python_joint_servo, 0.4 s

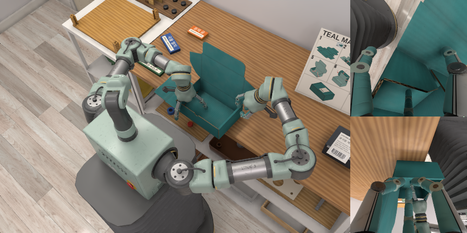R joints 98 50 -90 106 -91 87 56, 466 -155 126, -4 46 -89, -89 39 24, 19, tips 0 -17 146, 14 8 147, -16 9 146. L joints 81 30 -85 124 -138 116 114, 396 97 12, 5 0 -100, 49 87 2, 142, tips 0 83 147, 71 -40 147, -71 -41 147. Torso joints 313. Base. Camera -248 -616 1346, 35 45 -83, 67 -74 -12
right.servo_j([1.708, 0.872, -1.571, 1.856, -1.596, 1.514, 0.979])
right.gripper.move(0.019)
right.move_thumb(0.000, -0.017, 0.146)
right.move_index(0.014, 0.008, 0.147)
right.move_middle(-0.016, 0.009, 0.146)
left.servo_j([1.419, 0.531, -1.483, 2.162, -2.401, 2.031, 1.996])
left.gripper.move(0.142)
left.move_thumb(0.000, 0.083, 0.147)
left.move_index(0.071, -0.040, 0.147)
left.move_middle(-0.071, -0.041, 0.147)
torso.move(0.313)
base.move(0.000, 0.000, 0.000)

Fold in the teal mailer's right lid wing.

right.servo_j([1.513, 0.953, -1.446, 1.553, -1.274, 1.522, 0.461])
right.gripper.move(0.003)
right.move_thumb(0.000, -0.009, 0.146)
right.move_index(0.006, 0.003, 0.146)
right.move_middle(-0.010, 0.005, 0.146)
left.servo_j([1.396, 0.531, -1.488, 2.130, -2.378, 2.017, 1.968])
left.gripper.move(0.133)
left.move_thumb(0.000, 0.074, 0.149)
left.move_index(0.071, -0.041, 0.147)
left.move_middle(-0.065, -0.039, 0.148)
